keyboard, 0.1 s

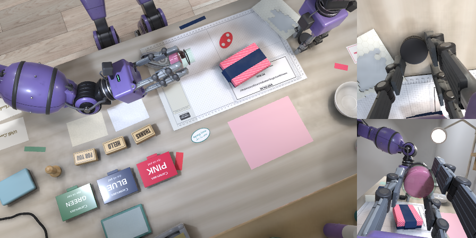R -10 720 340, 91 -31 28, 31 4 -95, 38. L 379 876 487, 0 100 0, 46 0 -89, 37. Camera 1651, 0 97 26, 100 0 0

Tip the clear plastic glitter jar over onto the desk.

R> f1 x12 L> z23
